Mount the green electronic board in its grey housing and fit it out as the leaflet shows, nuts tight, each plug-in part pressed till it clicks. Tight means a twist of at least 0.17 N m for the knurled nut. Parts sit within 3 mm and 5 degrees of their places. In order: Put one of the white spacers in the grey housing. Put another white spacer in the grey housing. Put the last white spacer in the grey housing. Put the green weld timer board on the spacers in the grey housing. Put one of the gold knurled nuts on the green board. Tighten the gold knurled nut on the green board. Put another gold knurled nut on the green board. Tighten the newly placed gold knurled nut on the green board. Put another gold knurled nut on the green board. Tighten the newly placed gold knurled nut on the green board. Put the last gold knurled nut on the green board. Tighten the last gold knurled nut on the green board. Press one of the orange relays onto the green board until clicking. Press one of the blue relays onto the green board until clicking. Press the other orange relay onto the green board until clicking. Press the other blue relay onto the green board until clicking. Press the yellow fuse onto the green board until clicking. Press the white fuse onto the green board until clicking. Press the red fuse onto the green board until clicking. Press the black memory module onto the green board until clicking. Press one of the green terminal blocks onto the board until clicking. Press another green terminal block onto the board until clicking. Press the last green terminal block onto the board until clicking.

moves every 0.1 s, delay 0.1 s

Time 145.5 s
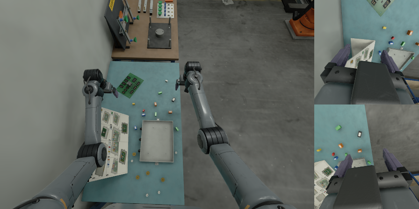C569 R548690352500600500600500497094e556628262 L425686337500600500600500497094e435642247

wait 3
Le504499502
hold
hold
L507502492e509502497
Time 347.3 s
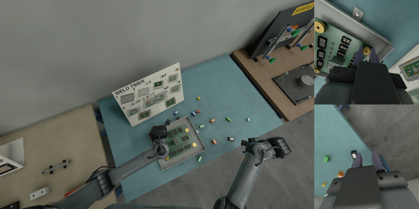C568 R629697259500600500496500400032e569650197 L504707276500600500433500574022e443650223

L500500500500544500500
L500500500500553501500
L500500500500554500500
L500500500500554500500
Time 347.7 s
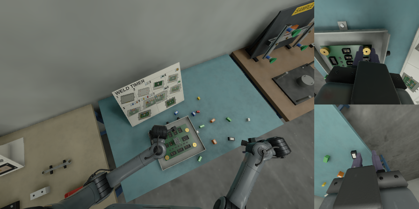C568 R629697259500600500496500400032e569650197 L504708276500600500492500600022e441650220

L500500500500554500500
L500500500500554500500
L500500500500554500500
L500500500500554500500
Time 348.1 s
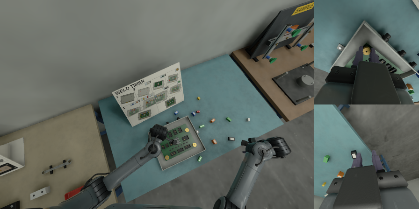C568 R629697259500600500496500400032e569650197 L504708276500600500569500573022e439651216

L500500501500554500500
L500500501500554500500
L500500501500554500500
L500500501500554500500
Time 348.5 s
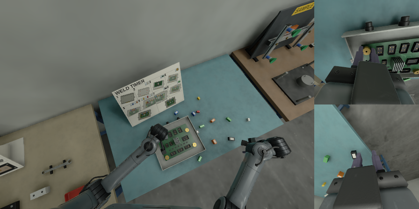C568 R629697259500600500496500400032e569650197 L503708276500600500600500498022e439651213

L500500501500554500500
L501500501500554500500
L501500501500554500500
L501500501500555500500
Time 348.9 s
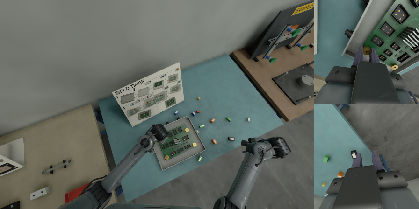C568 R629697259500600500496500400032e569650197 L503708276500600500565500424022e440651211

L501500500500555500500
L501500500500554500500
L501500500500554500500
L501500500500554500500
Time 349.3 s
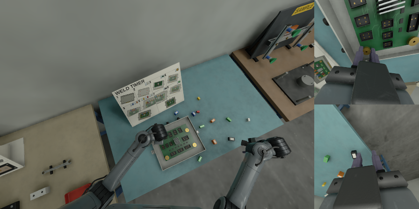C568 R629697259500600500496500400032e569650197 L503708276500600500487500401022e443651211

L501500500500554500500
L501500500500554500500
L501500500500554500500
L501500500500554500500
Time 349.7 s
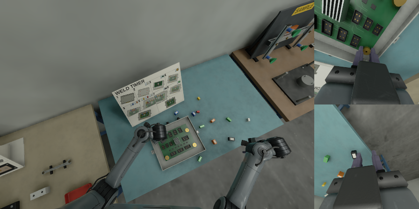C568 R629697259500600500496500400032e569650197 L503708276500600500418500443022e447651213

L501500500500554500500
L500500500500554500500e505499503
L500500500500554500500e500500501
L500500500500554500500e500500500
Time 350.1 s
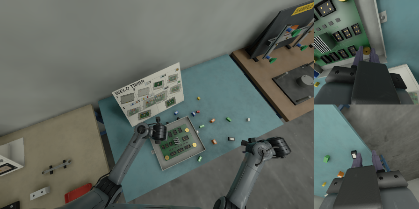C568 R629697259500600500496500400032e569650197 L503708276500600500403500523022e450650215

L500500500500550500514e500500500
L500500500500531500509
L500500500500511500500
hold
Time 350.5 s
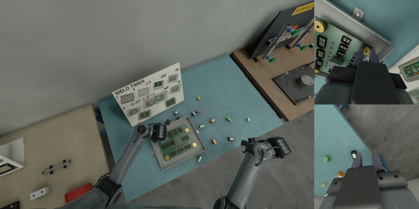C568 R629697259500600500496500400032e569650197 L504708276500600500432500573022e451650216

hold
hold
L500500500500496500500
L500499500500476500500
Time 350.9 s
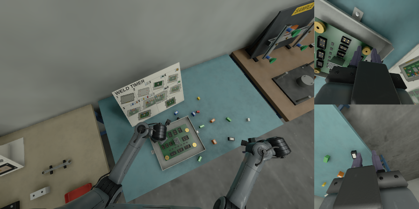C568 R629697259500600500496500400032e569650197 L504708276500600500432500573031e451650216

L500499499500456500500
L500499499500447500500
L500499500500446500500
L500500501500446500500
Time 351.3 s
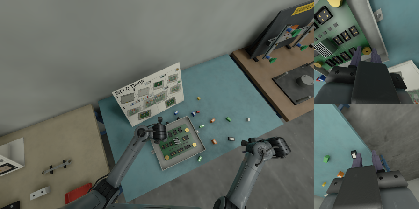C568 R629697259500600500496500400032e569650197 L504707276500600500401500516031e448650213

L500500500500446500500
L500500499500446500500
L500500500501446500500
L500500500501446500500
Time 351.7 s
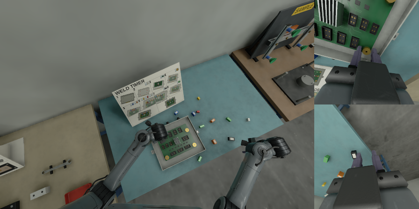C568 R629697259500600500496500400032e569650197 L504707276500600500422500437031e444651211

L500500500500446500500
L500500500500446500500
L500500501500446500500
L500500501500446500500
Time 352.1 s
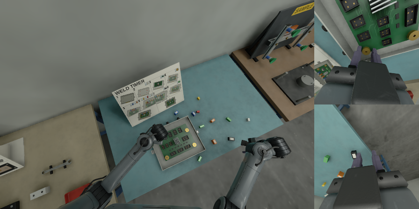C568 R629697259500600500496500400032e569650197 L503707276500600500495500400031e441651211

L500500500500446500500
L500500499500446500500
L500500500500446500500
L500500500500446500500
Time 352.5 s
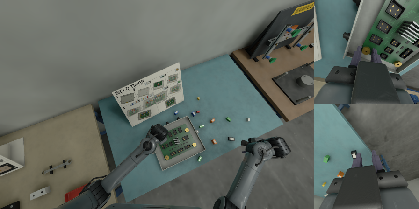C568 R629697259500600500496500400032e569650197 L504707276500600500571500429031e439651212

L500500500500446500500
L500500500500446500500
L500500500500446500500
L500500500500446500500
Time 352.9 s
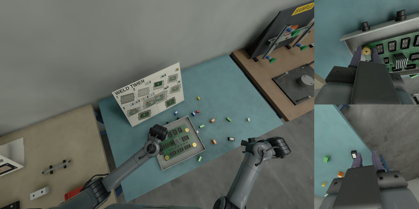C568 R629697259500600500496500400032e569650197 L503707276500600500600500505031e439651215

L500500500500446500500e505499513
L500500500500446500500
L501500501500446500500
L500500500500446500500
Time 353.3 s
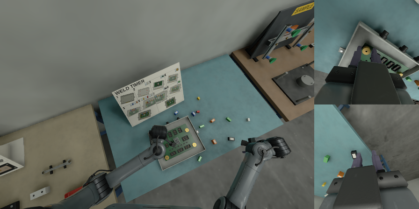C568 R629697259500600500496500400032e569650197 L504707276500600500563500578031e441650219

L500500500500446500500
L500500500500446500500e502499505
L500500500499446500500e499500501
L499501499499446500500e499500499
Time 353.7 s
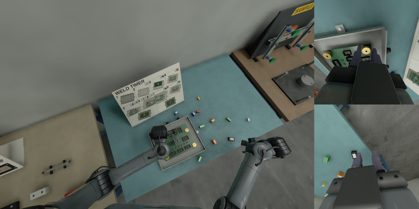C568 R629697259500600500496500400032e569650197 L504707276500600501485500599031e443650223

L500501500500449500500e500500500
L500500500500469500500
L500500500500489500500
hold
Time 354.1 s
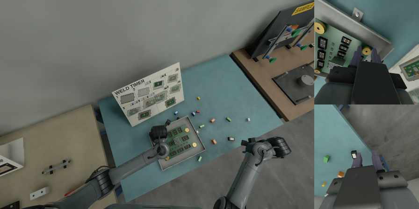C568 R629697259500600500496500400032e569650197 L503707276500600500432500574031e443650223

hold
L500500500500501500482
hold
hold
hold
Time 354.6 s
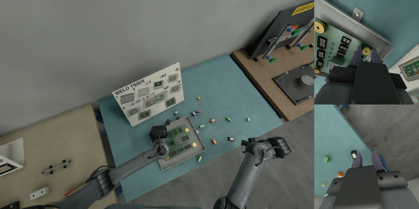C568 R629697259500600500496500400032e569650197 L503707276500600500432500574029e443650223

hold
hold
L500500500500504500500
L500500500500523500500
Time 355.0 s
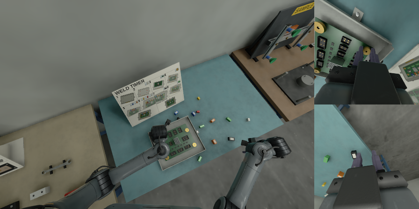C568 R629697259500600500496500400032e569650197 L503707276500600500433500574022e443650223

L500500500500543500500
L500500500500551500500
L500500500500553500500
L500500500500554500500
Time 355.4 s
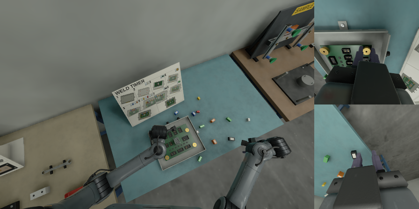C568 R629697259500600500496500400032e569650197 L504707276500600500490500600022e441650220

L500500500500554500500
L500500500500553500500
L500500500500553500500
L500500500500553500500
